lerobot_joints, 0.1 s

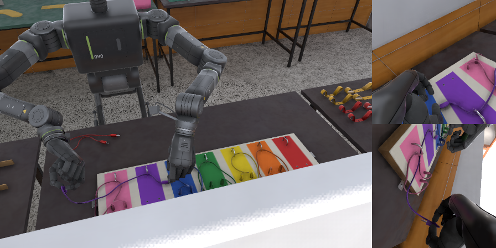R joints 86 41 -83 93 27 -41 -10, 705 -172 109, 79 -36 -50, 41 91 0, 0, tips 19 34 107, 19 55 108, 7 44 67, -10 42 59, -22 40 53. L joints 84 30 -70 69 71 -55 32, 691 123 64, -3 -31 -95, -99 17 -2, 10, tips 18 -29 106, 18 -64 107, 7 -43 74, -10 -40 65, -22 -39 60. Torso joints 191. Base. Camera 1253 37 748, -74 19 -65, 26 97 -1
{"right_j1.pos": 85.9, "right_j2.pos": 41.0, "right_j3.pos": -82.7, "right_j4.pos": 92.7, "right_j5.pos": 26.9, "right_j6.pos": -40.5, "right_j7.pos": -9.9, "right_grip.pos": 0, "right_thumb_x.pos": 18.5, "right_thumb_y.pos": 34.2, "right_thumb_z.pos": 106.6, "right_index_x.pos": 19.0, "right_index_y.pos": 55.1, "right_index_z.pos": 108.1, "right_middle_x.pos": 6.6, "right_middle_y.pos": 43.7, "right_middle_z.pos": 66.6, "right_ring_x.pos": -9.7, "right_ring_y.pos": 41.8, "right_ring_z.pos": 59.0, "right_little_x.pos": -21.7, "right_little_y.pos": 40.4, "right_little_z.pos": 53.5, "left_j1.pos": 83.9, "left_j2.pos": 30.4, "left_j3.pos": -70.1, "left_j4.pos": 68.7, "left_j5.pos": 70.9, "left_j6.pos": -54.8, "left_j7.pos": 32.1, "left_grip.pos": 10, "left_thumb_x.pos": 17.6, "left_thumb_y.pos": -29.2, "left_thumb_z.pos": 106.0, "left_index_x.pos": 17.9, "left_index_y.pos": -64.3, "left_index_z.pos": 107.4, "left_middle_x.pos": 6.6, "left_middle_y.pos": -43.4, "left_middle_z.pos": 74.0, "left_ring_x.pos": -10.0, "left_ring_y.pos": -40.5, "left_ring_z.pos": 65.3, "left_little_x.pos": -21.7, "left_little_y.pos": -39.5, "left_little_z.pos": 59.6, "t1.pos": 191.2, "forward.pos": 0.0, "left.pos": 0.0, "turn_left.pos": 0.0}

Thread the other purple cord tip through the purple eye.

{"right_j1.pos": 85.3, "right_j2.pos": 36.6, "right_j3.pos": -82.1, "right_j4.pos": 91.8, "right_j5.pos": 24.6, "right_j6.pos": -43.7, "right_j7.pos": -8.2, "right_grip.pos": 0, "right_thumb_x.pos": 18.7, "right_thumb_y.pos": 37.9, "right_thumb_z.pos": 104.9, "right_index_x.pos": 19.0, "right_index_y.pos": 52.1, "right_index_z.pos": 106.2, "right_middle_x.pos": 6.6, "right_middle_y.pos": 44.2, "right_middle_z.pos": 66.4, "right_ring_x.pos": -9.8, "right_ring_y.pos": 41.9, "right_ring_z.pos": 58.6, "right_little_x.pos": -21.2, "right_little_y.pos": 40.4, "right_little_z.pos": 53.2, "left_j1.pos": 85.7, "left_j2.pos": 31.7, "left_j3.pos": -70.9, "left_j4.pos": 68.8, "left_j5.pos": 72.4, "left_j6.pos": -54.1, "left_j7.pos": 23.0, "left_grip.pos": 10, "left_thumb_x.pos": 17.7, "left_thumb_y.pos": -29.0, "left_thumb_z.pos": 105.9, "left_index_x.pos": 17.8, "left_index_y.pos": -64.5, "left_index_z.pos": 107.3, "left_middle_x.pos": 6.6, "left_middle_y.pos": -43.5, "left_middle_z.pos": 74.3, "left_ring_x.pos": -9.6, "left_ring_y.pos": -40.4, "left_ring_z.pos": 65.8, "left_little_x.pos": -21.4, "left_little_y.pos": -39.5, "left_little_z.pos": 60.0, "t1.pos": 191.3, "forward.pos": 0.0, "left.pos": 0.1, "turn_left.pos": 0.0}
